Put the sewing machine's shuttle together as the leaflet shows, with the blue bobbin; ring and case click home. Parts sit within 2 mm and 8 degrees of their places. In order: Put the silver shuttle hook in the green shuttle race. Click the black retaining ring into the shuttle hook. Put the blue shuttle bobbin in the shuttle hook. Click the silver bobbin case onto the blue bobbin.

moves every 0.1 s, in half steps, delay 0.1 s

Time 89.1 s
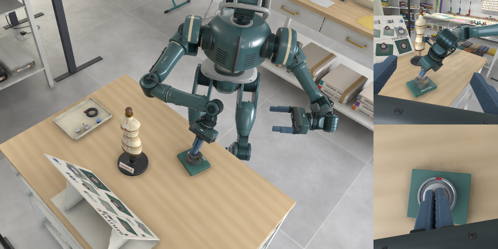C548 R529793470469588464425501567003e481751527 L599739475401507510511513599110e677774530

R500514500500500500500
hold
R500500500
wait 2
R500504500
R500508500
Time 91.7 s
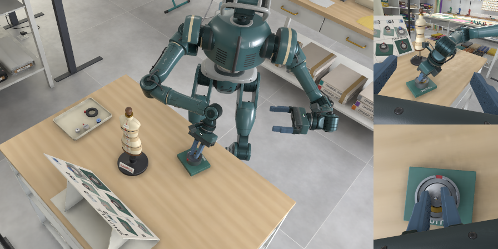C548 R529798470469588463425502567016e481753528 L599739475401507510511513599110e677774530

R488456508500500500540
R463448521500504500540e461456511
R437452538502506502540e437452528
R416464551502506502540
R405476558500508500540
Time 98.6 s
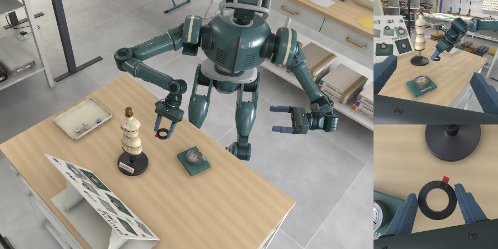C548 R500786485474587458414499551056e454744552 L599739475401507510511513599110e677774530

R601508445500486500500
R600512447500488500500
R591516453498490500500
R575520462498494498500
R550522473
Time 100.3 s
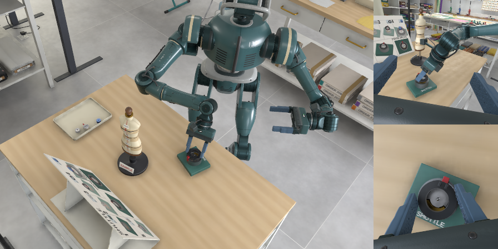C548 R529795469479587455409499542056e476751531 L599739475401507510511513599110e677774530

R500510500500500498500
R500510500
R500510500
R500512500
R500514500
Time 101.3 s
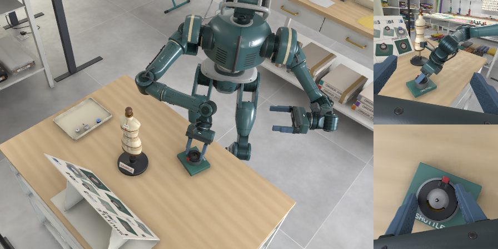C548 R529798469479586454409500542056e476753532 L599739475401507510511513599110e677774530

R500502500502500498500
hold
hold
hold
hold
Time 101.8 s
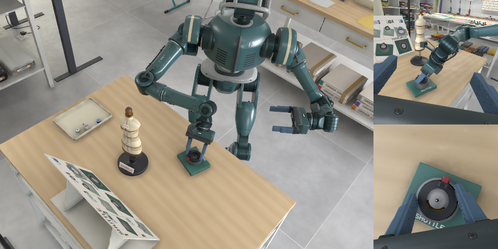C548 R529798469479587455409500542056e476752532 L599739475401507510511513599110e677774530

hold
R502498500
R502494500
hold
R500500500
R500500500500500500500
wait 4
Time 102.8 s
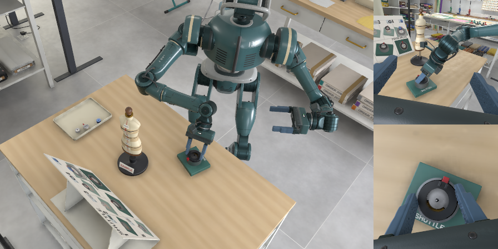C548 R529798469479587455409500542056e476752532 L599739475401507510511513599110e677774530

R502500500500500500511
hold
hold
hold
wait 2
R495478503502502500500
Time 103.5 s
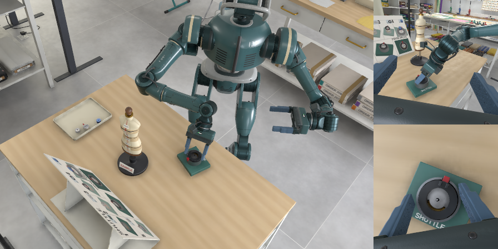C548 R529798469479587455409500542067e476752532 L599739475401507510511513599110e677774530

R487454512502508500483
R467446534500522500500
R444454556500536500500
R425464567500548500500e456466526
R416478571500554500500e449444531
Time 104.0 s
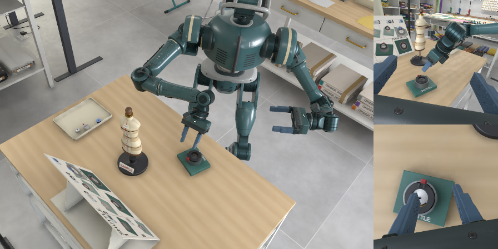C548 R518785480469587462423500563050e469746535 L599739475401506510511513599110e677774530

R413486570502556500500e448440536
R409492567502556500500e451444543
R405498565502556500500e451444549
R404502562502556500500e457450553
R401504558502556500500e457474563
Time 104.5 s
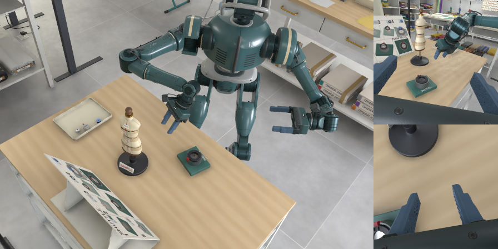C548 R493784498454587482465500594050e455731548 L599739475401506510511513599110e677775530

R400504553502554500500e463490564
R398508551502554500500
R399510545500554500500
R396512542500554500500
R390514539502554502500
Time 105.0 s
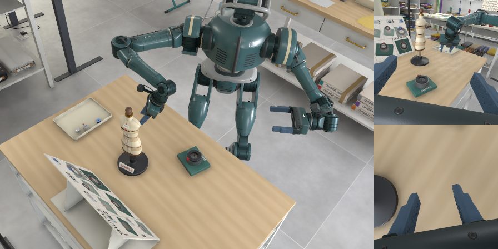C548 R465786512452587508516500599050e446731567 L599739475401506510511513599110e677774530

R389516533502552502500
R390520529500548500500
R391524523500544500500
R394526518500538500500
R406528512500528502500
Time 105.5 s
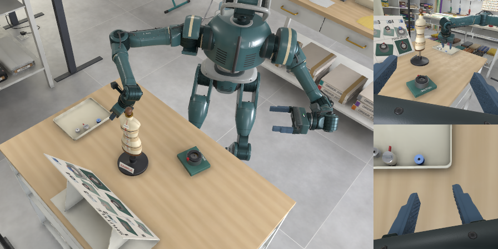C548 R434792520460587529557499582050e443732577 L599739475401507510511513599110e677774530

R421528509500518502500e500500502
R446526506500508502500e500498498
R469520502
R487512502
R496504499
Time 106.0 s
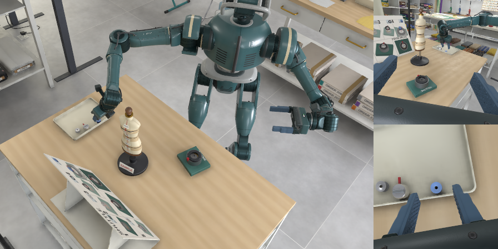C548 R421798522462587532564499576050e443733577 L599739475401507510511513599110e677774530

R500500498500500500500
hold
R500502500500500500483
R495512505
R490524510
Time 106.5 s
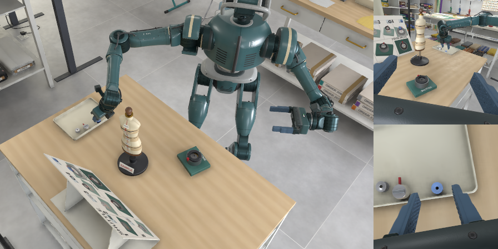C548 R420799522462587532564500576039e443733577 L599739475401507510511513599110e677774530

R489528512
R490528510
R490524508
R492522509
R495512505
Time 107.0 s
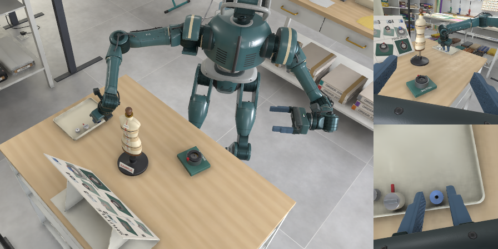C548 R418806525462587533564499576033e443734578 L599739475401507510511513599110e677774530

hold
hold
R500500500498500500484
R500500498
hold
hold
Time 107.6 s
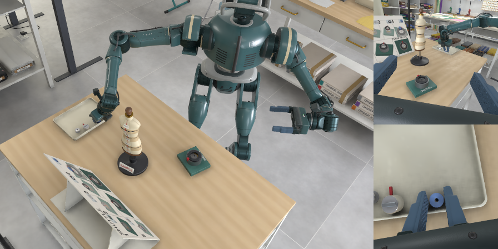C548 R417806525462587532564500576020e443734578 L599739475401507510511513599110e677774530

R500500500500500500495
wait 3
R504478501500498500500
R514454501500494500500
R541442498500480500500
R569444493502466500500
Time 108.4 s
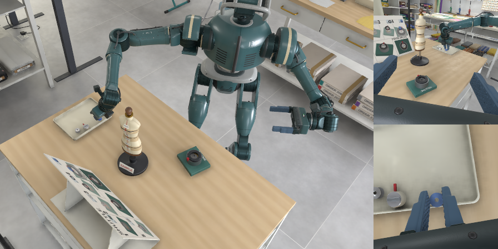C548 R422798525460587529558500581019e443732581 L599739475401507510511513599110e677774530

R590452487502458500500
R606462482500452498500
R609472477500448498500
R610478471500446500500
R609482465500446500500e504494458
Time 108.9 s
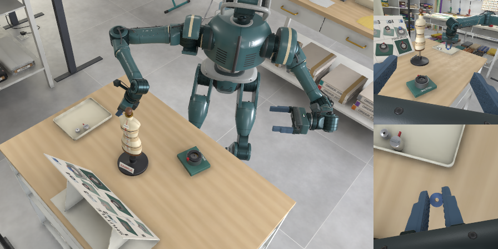C548 R450788519451587508516500599019e443731581 L599739475401507510511513599110e677774530

R610484461500446498500
R611488457500446498500
R611492453500446500500
R609494446500446500500
R607496444500446498500
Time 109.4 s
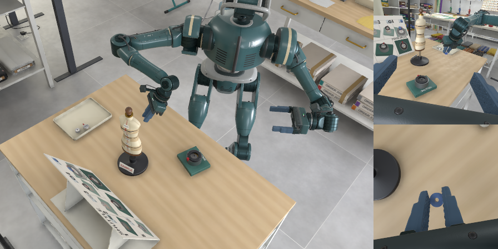C548 R480785506453587483465500594019e448731562 L599739475401507510511513599110e677774530

R606498440500448498500e536496424
R602498437498450500500e542492425
R604500431498450500500
R602504429500450498500
R596508425500454498500
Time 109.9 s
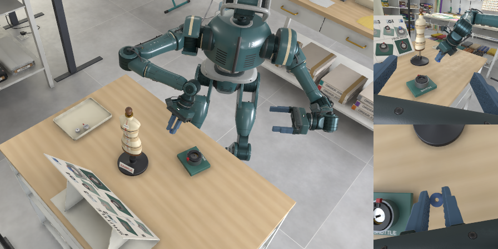C548 R509785488467587464425499566019e460731541 L599739475401507510511513599110e677774530

R591512424498458498500
R579516430498468498500
R561520441498478500500e547506460
R539522459498488500500
R522520474
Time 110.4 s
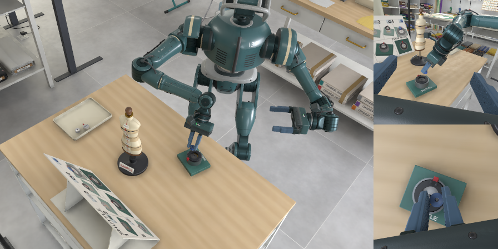C548 R528789471478587456410500544019e474733529 L599739475401507510511513599110e677774530

R507514487
hold
hold
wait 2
R500504500
R500510500500500498500
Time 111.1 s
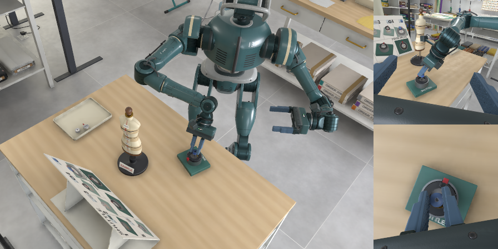C548 R529791469479587456410500544019e475734528 L599739475401507510511513599110e677774530

R500512500
R498510500
R498510500
R500512500
R500512500
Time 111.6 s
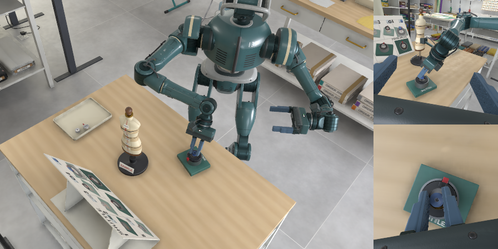C548 R529794469479587456410501544019e475736528 L599739475401507510511513599110e677774530

R500510500
R500510500
R502512500
R502512500
R500500500
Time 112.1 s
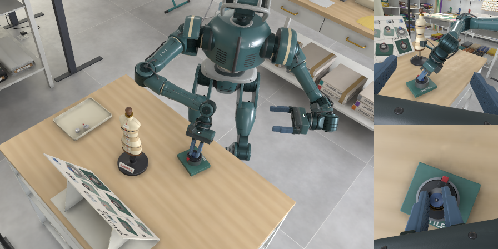C548 R529797469479587455410501544019e475737528 L599739475401507510511513599110e677774530

hold
hold
hold
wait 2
R500500500500500500510
hold
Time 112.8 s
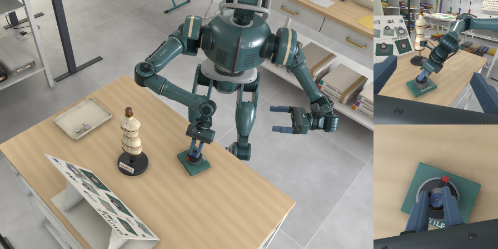C548 R529797469479587456410501544019e475737528 L599739475401507510511513599110e677774530

hold
hold
hold
hold
R497478505500502500500
R491458515500506500531
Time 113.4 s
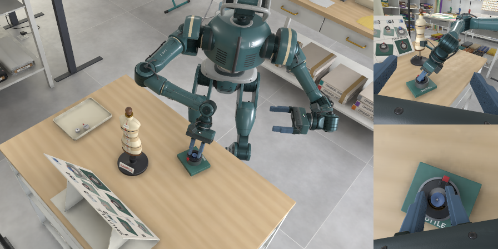C548 R529796469480587456410501544029e475737528 L599739475401507510511513599110e677774530

R478448538500516500500
R460454566500526502500
R443464582500536502500
R427476589500544500500
R418484586500548500500e451490549
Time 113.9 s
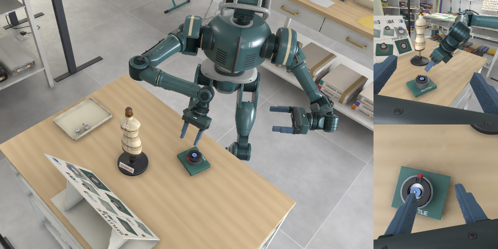C548 R518784485470587461423501563060e465732536 L599739475401506510511513599110e677774530

R413490580502550502500
R405496575502550502500
R398500569502550500500
R395502558502550500500
R392504550502550502500
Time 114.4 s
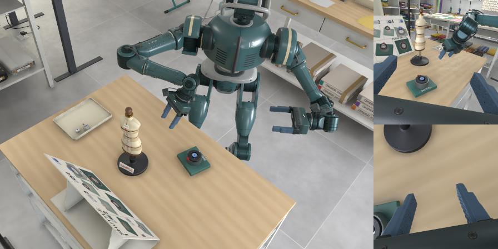C548 R493782505455587479459501591060e451732555 L599739475401506510511513599110e677774530

R392508542502548502500
R387508535500548500500
R385510526500546500500
R389512517502542502500
R388512508502540502500
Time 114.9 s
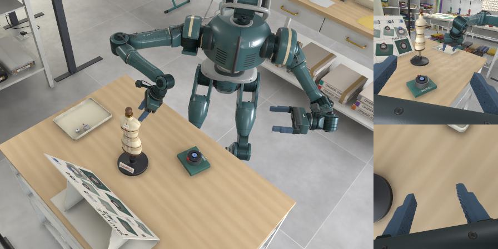C548 R462785515450587501503501600060e444732575 L599739475401506510511513599110e677774530

R387514502500538502500e493492527
R389516496500534500500
R390516488500532500500
R391520482500528502500
R394522477500524502500
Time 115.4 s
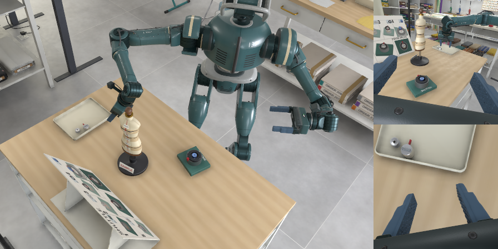C548 R431789515453587518536500593060e443732577 L599739475401507510511513599110e677774530

R407524477500516502500
R427524479500508502500
R450522486500504502500
R467518489
R485510493498498500500
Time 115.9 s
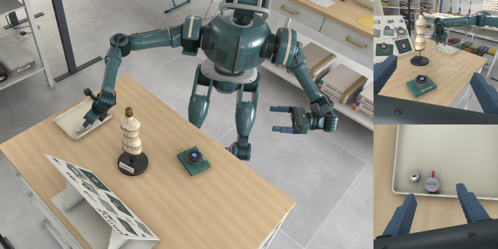C548 R410795511455586525548500588060e445734570 L599739475401507510511513599110e677774530

hold
hold
hold
hold
R495512503500500500479
R489526506
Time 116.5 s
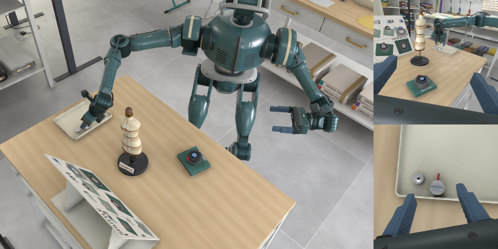C548 R409796510455586523547501588060e445734570 L599739475401507510511513599110e677774530

R484530507
R486528507
R488524508
R489520506
R493512503
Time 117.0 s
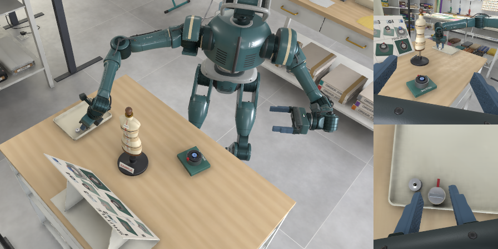C548 R405803513455586524547500588039e445736570 L599739475401507510511513599110e677774530

hold
hold
hold
R500500500500500500461
hold
hold
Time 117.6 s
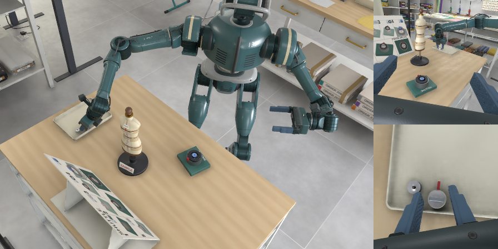C548 R405805513455586523547500588029e445737570 L599739475401507510511513599110e677774530

hold
hold
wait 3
R506476501500498500500
R517454505500496500500
R544446515500488500500
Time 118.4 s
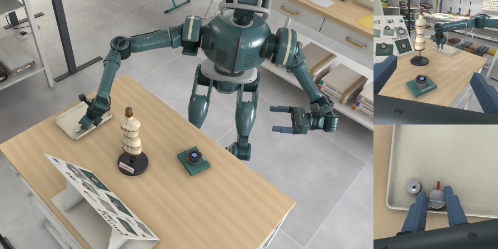C548 R406801513455586523546500589026e444735573 L599739475401507510511513599110e677774530

R571450522502480500500
R593456525502476500500
R608464522500472500500
R613472516500468500500
R614478511502466498500
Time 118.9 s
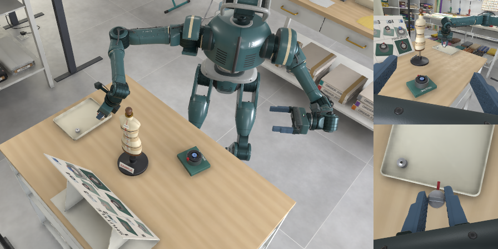C548 R429789518450586512525501597026e442732585 L599739475401506510511513599110e677774530

R616482503502466498500e500494488
R619484495502464498500e502494472
R618486489500464500500e505496456
R620490483500462500500
R617490474500462498500
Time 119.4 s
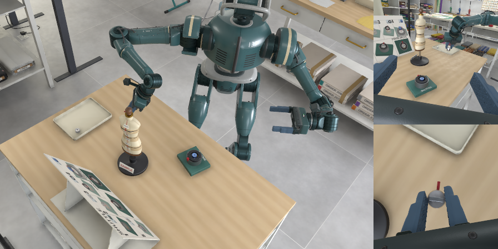C548 R461784517449586495492501600026e443731576 L599739475401506510511513599110e677774530

R617492466502462498500
R615494458502462500500
R610496451500462500500
R609498442500462498500e549500406
R604500437500464498500e557484409
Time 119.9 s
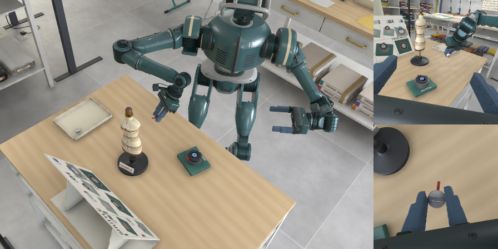C548 R493782506454586478457500590026e454732550 L599739475401507510511513599110e677774530

R600504428498464498500e562476416
R593504423498466500500e564486427
R586506415500468500500e569496432
R579512412500472500500e562502443
R566516415498478498500
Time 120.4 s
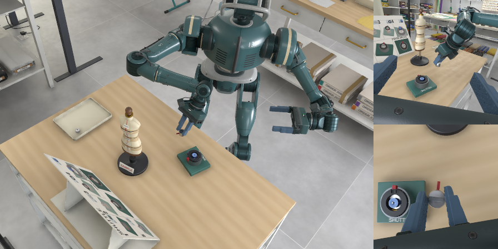C548 R519784484463586466431499572026e472729530 L599739475401507510511513599110e677774530

R549518428498486498500
R531520447498492500500
R515520466
R505512485
hold
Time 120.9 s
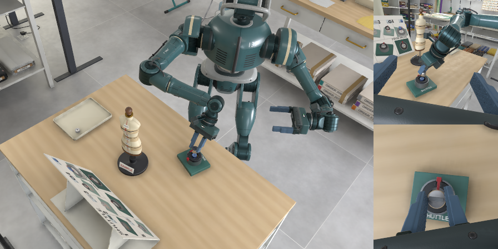C548 R529788470467586462424500565026e481732524 L599739475401507510511513599110e677774530

hold
R498512500
R498524500498502500500
R498518500
hold
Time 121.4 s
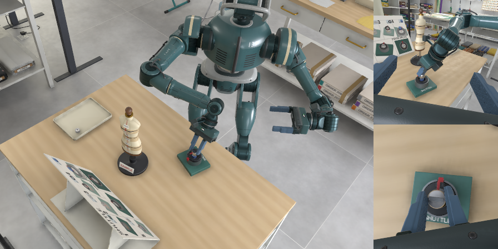C548 R528792469467586461425501566026e481733524 L599739475401507510511513599110e677774530

R500500500
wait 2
R500502500
R500506500498502498500
R500510500
R500510502
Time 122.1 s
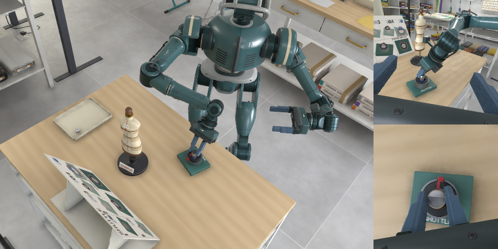C548 R528793469467586461425502567026e481734524 L599739475401507510511513599110e677774530

R500510502
R500514500
R500518500
R500500500500500500500
hold
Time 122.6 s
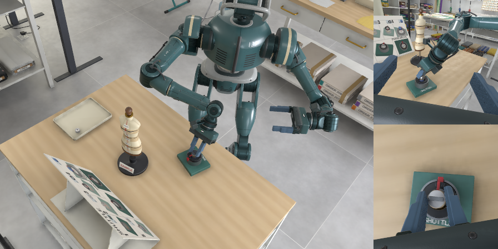C548 R528794469466585460426502567026e481735524 L599739475401507510511513599110e677774530

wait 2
R500500500
hold
R500500502502500500500
R502504502
R502506500
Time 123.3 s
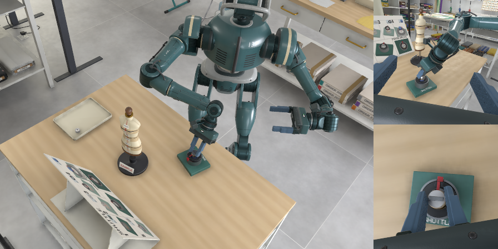C548 R528793469466586461426502567026e481735524 L599739475401507510511513599110e677774530

R500508500
R500508500
R500506500
R500506500
R500508500
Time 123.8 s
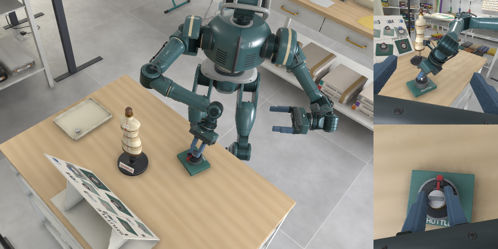C548 R528795469466585460426502567026e481736524 L599739475401507510511513599110e677774530

R500508500
R500510500
R500508500
hold
hold
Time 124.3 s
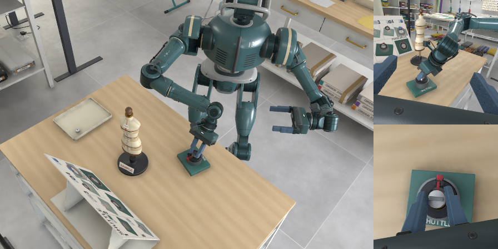C548 R528796469466585460426502567026e481736524 L599739475401507510511513599110e677774530

R500508500
R498508498
R498508500
R498508502
hold
R500508502
hold
R501508504
R502510502
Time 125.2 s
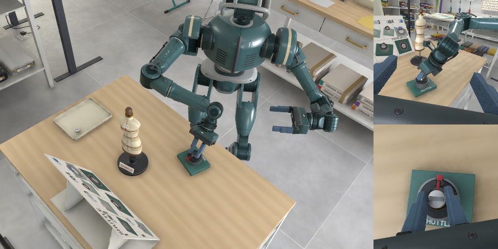C548 R528796469466585460426502567026e481736524 L599739475401507510511513599110e677774530

R502508498
hold
hold
R500510498
R499508496
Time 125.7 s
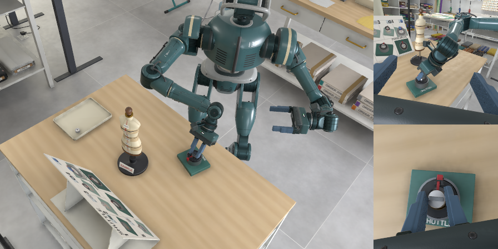C548 R529796469466585460426501567026e482736524 L599739475401507510511513599110e677774530

hold
R498508498
R500500500500500500500
hold
hold
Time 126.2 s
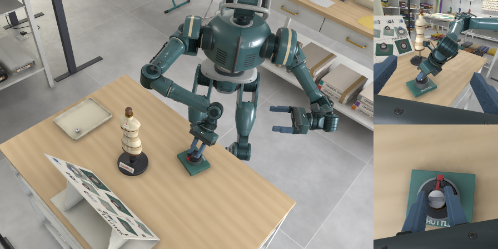C548 R529796469466585461426501567026e481736524 L599739475401507510511513599110e677774530

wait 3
R500498498
R500492498
hold
R500500500
hold
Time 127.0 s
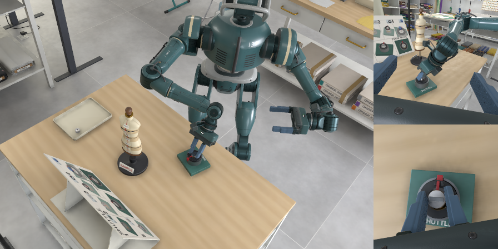C548 R528796469466586461426501567026e481736524 L599739475401507510511513599110e677774530

hold
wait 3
R500500500500500500510
hold
hold
hold
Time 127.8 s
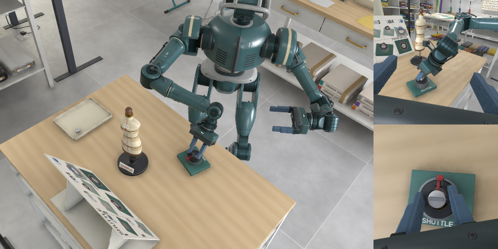C548 R528796469466586461426501567036e481736524 L599739475401507510511513599110e677774530

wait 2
R500476500
R502448502500500500524
R507420507
R513406517
R520408524
